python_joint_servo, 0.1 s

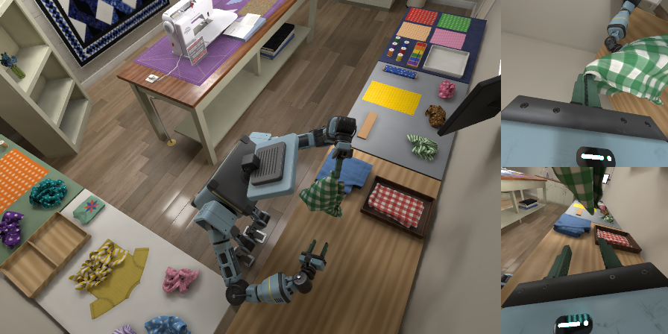R joints 84 42 -44 95 -49 57 -86, 546 -96 236, 2 99 -13, 90 4 44, 51. L joints 139 24 -41 73 110 -84 -93, 507 59 605, 22 -88 -42, -18 39 -91, 3. Torso joints 372. Base. Camera 568 -606 1576, -33 46 -82, 87 49 -8
right.servo_j([1.460, 0.734, -0.765, 1.662, -0.858, 1.003, -1.506])
right.gripper.move(0.051)
left.servo_j([2.429, 0.411, -0.723, 1.269, 1.914, -1.464, -1.630])
left.gripper.move(0.003)
torso.move(0.372)
base.move(0.000, 0.000, 0.000)

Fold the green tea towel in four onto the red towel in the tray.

right.servo_j([1.483, 0.671, -0.754, 1.567, -0.841, 1.091, -1.608])
left.servo_j([2.343, 0.401, -0.657, 1.283, 1.994, -1.464, -1.725])
left.gripper.move(0.004)
